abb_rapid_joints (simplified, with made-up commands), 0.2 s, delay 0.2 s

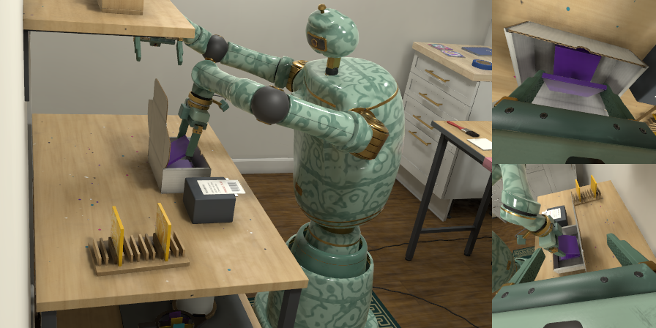R joints 110 32 -56 63 -94 109 -85, 615 -124 312, 1 82 -58, 100 2 5, 110. L joints 124 12 -101 92 -113 97 -128, 544 8 101, 21 1 -98, -6 100 0, 97. Torso joints 204. Base. Camera 907 1595 828, -30 -85 -43, -95 27 13
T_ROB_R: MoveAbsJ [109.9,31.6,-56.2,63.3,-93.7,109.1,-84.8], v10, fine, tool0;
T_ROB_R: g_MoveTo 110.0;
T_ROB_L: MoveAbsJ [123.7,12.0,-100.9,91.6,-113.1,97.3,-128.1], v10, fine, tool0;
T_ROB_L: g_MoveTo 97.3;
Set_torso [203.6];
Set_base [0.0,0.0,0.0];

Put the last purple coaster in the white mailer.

T_ROB_R: MoveAbsJ [109.9,31.5,-56.2,63.0,-93.7,109.1,-85.0], v10, fine, tool0;
T_ROB_L: MoveAbsJ [119.4,12.4,-102.8,94.8,-116.3,93.4,-122.9], v100, fine, tool0;
T_ROB_L: g_MoveTo 86.0;
